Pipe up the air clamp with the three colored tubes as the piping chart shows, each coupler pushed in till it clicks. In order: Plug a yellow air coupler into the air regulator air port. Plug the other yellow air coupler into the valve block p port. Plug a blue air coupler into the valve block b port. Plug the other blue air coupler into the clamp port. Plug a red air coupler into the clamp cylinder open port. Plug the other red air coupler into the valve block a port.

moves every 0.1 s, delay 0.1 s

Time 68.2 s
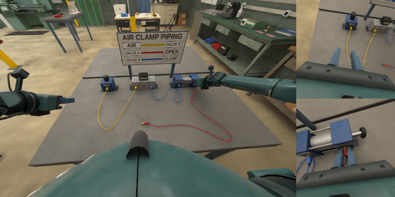C548 R592620390495573568600500507013e618547289 L415582321507571570599500489032e369533221 E496548

hold
R501500500
hold
R501495497
R501486492
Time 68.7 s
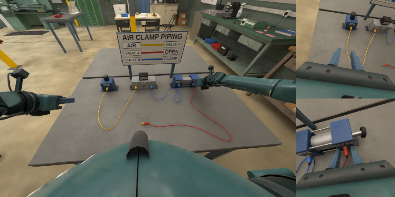C548 R592620390495573568600500507032e618547289 L415582321507571570599500489032e369533221 E496548

R496478483500497500500
R486474473500492500500
R472478465500485500500
R457488460500478500500e513492481
R447496457500473500500e509494486
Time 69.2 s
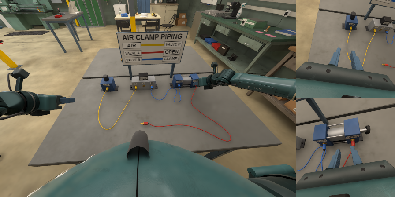C548 R584609378485573566598500522032e625543281 L415582321507571570599500489032e369533222 E496548

R443499456500471501500e507495489
R444501456500471501500e503497495
R444502456501471501500e500498500
R443504455501471500500e497500505
R444505454500471500500e495501509
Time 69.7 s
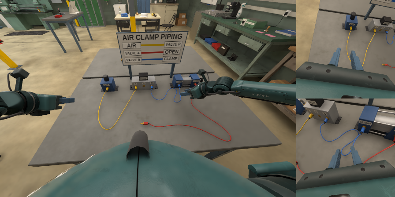C548 R558609357457573553578500563032e628540276 L415581321507571570599500489032e369533221 E496548

R444508454500471500500e491502515
R446509455500471501500e488503519
R445511453500471501500e484506523
R447511453500472501500e480507526
R453510458500475500500
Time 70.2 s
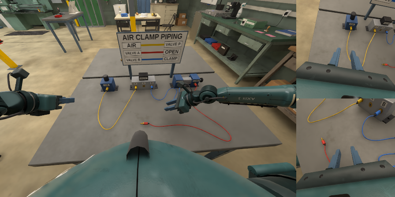C548 R527613331434572522532500595032e623542284 L415581321507571570599500489032e369533221 E496548

R462509466500479500500
R472507474500484500500
R482504483500489501500
R489502490500494501500
R495501496500497500500
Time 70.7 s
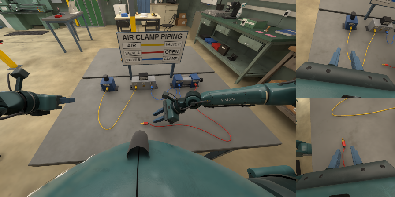C548 R511617317430572501502500600032e614545294 L415581321507571570599500489032e369533221 E496548

hold
R500500500
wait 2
R492507499
R484514499
R479519498500499500500
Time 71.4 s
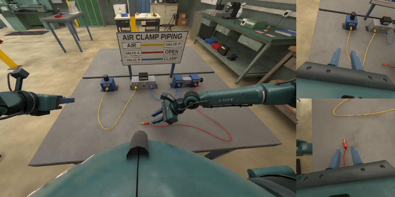C548 R509618316431572500500500600032e612546296 L415581321507571570599500489032e369533222 E496548

R479520499
R484518499e482508512
R490514500
R495508501500500500500
R497504500
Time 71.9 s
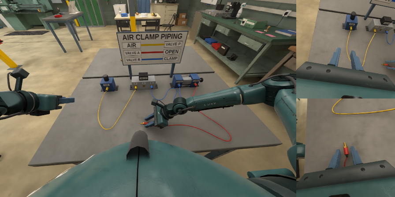C548 R500627315431572500499500600032e603551302 L415581321507571570599500489032e369533221 E496548

hold
hold
hold
R500501500500500500468
hold
hold
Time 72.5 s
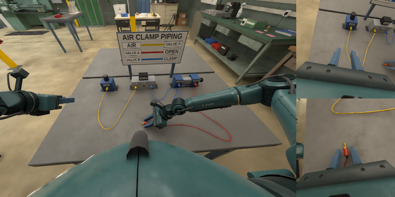C548 R499628315430572499499500600025e602552303 L415581321507571570599500489032e369533221 E496548

hold
hold
hold
R500496501
R500489501
R499479505500503500500
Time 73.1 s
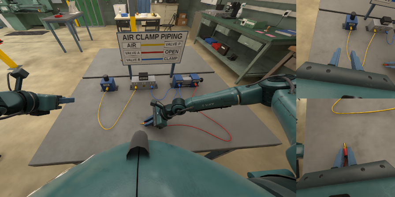C548 R499627315431572499499500600013e602552303 L415581321507571570599500489032e369533221 E496548

R498472511500509500500
R498475520500516500500
R497485527499522500500
R497494531499525500500
R498499533500526500500
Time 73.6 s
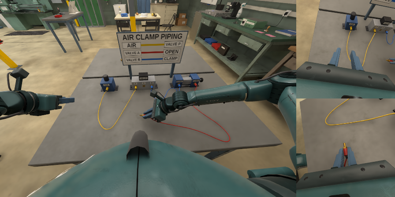C548 R498617323432572513519500598013e604549302 L415581321507571570599500489032e369533221 E496548

R499500533500527501500
R499501533500527501500e489524500
R499501533500527500500e484521503
R499501533500527500500e480519505
R500501531500527500500e478517506
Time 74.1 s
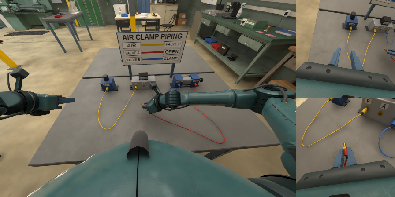C548 R498617340445572543562501578013e600562301 L415581321507571570599500489032e369533221 E496548

R500502530500526500500e475515507
R500502530500526500500e472513508
R500501530500526500500e469511508
R500501532500526500500e466509508
R500502535500526500500e463506509
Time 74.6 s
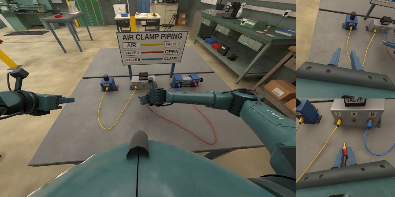C548 R498617356471572563591501541013e586569305 L415581321507571570599500489032e369533221 E496548

R499504536500522500500
R499504534500515499500
R499503528500509499500
R499503520
R499502512
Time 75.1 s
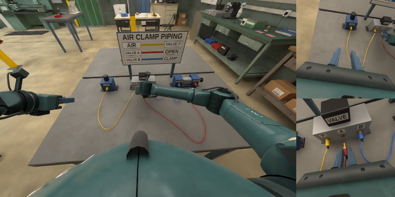C548 R497619374495572569600500508013e570571308 L415581321507571570599500489032e369533221 E496548

R500501506
R500500502
hold
hold
hold
R499500501501500501500
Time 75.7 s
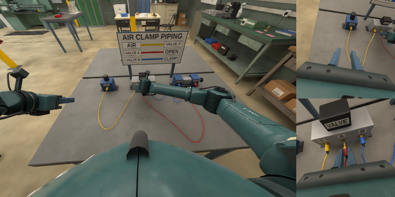C548 R497620377495572569600500508013e568571309 L415581321507571570599500489032e369533221 E496548

R499499504501501501500e498495502
R499500505501501500500e497492504
R499499506e497491504
R499500505501500500500e497495503
R499499506
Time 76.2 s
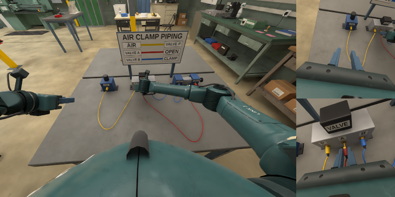C548 R497619379495571570600500507013e567568310 L415581321507571570599500489032e369533221 E496548

R499500505
R499499506
R499500507
R499500507
R499500507
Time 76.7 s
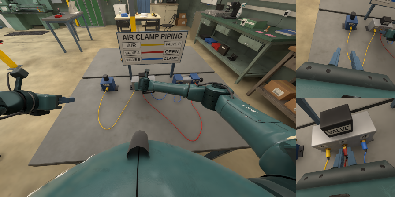C548 R496619382495571570600500506013e566567311 L415581321507571570599500489032e369533222 E496548

R499500508
R499500510
R499500511
R499500510
hold
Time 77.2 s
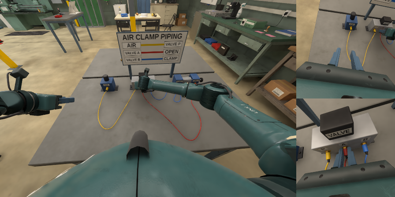C548 R496619384496572570600500506013e564567311 L415581321507571570599500489032e369533222 E496548

R499500507
R500500505
R500500502
R500500500
R500500499
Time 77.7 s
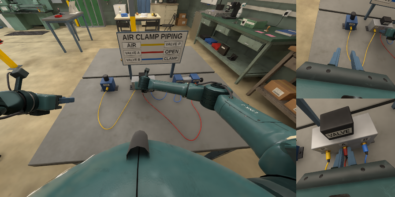C548 R496619383495571570600500507013e565567311 L415581321507571570599500489032e369533221 E496548

hold
hold
hold
R500500499500500500519
hold
hold
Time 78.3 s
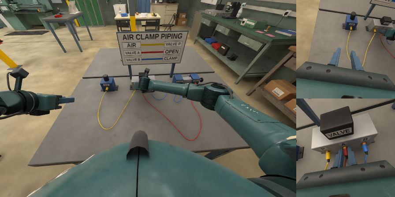C548 R496619383495571570600500507019e565567311 L415581321507571570599500489032e369533221 E496548

hold
R500496498
R500488493
R504479487
R510472480
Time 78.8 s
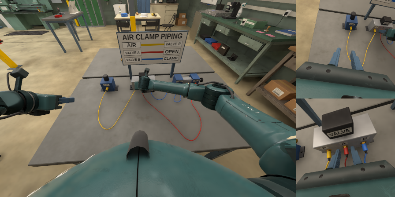C548 R496617382495571570600500507032e566566311 L415581321507571570599500489032e369533221 E496548

R521472476500499500500
R533477475500498500500
R543481475500497499500
R547483474500497499500e552487485
R548485474499497500500
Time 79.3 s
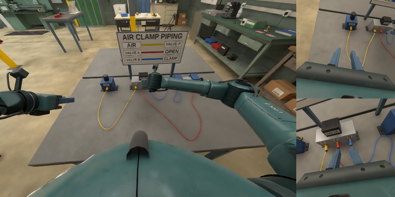C548 R509604370493570571600500509032e585562309 L415581321508571570599500489032e369533221 E496548

R548486474499497500500
R548485475500497500500
R548485475500497499500
R548485475500497499500
R547485475500497500500e544479457
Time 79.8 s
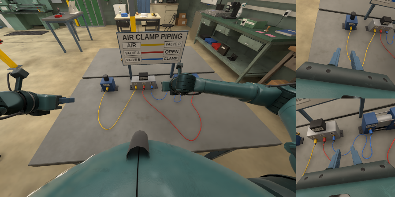C548 R534596357489570570599500515032e611555295 L415581321508571570599500489032e369533221 E496548

R548485475499497500500
R548484474499497500500
R547484474500497500500
R547484475500497500500
R544486477500497499500
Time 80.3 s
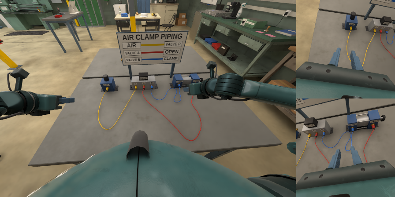C548 R556589344486571569598500520032e632545268 L415581321508571570599500489032e369533221 E496548

R538488480
R530490484500498500500
R521493489
R513496494
hold
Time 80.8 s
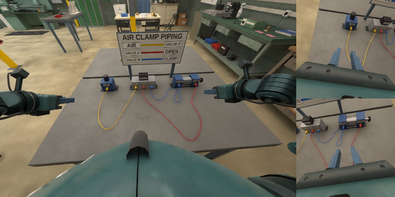C548 R577582333483571569597500524032e638536242 L415581321507571570599500489032e369533221 E496548

hold
R500500500
hold
hold
hold
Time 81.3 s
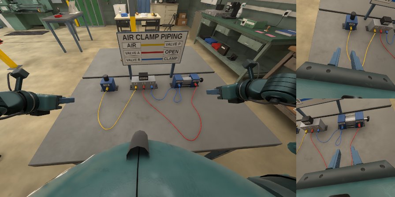C548 R578582333483571569597500524032e638536240 L415581321507571570599500489032e369533221 E496548

hold
hold
hold
hold
hold
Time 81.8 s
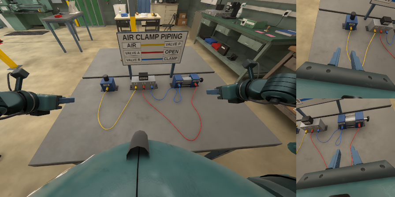C548 R578582333483571569597500524032e638536240 L415581321507571570599500489032e369533221 E496548

done
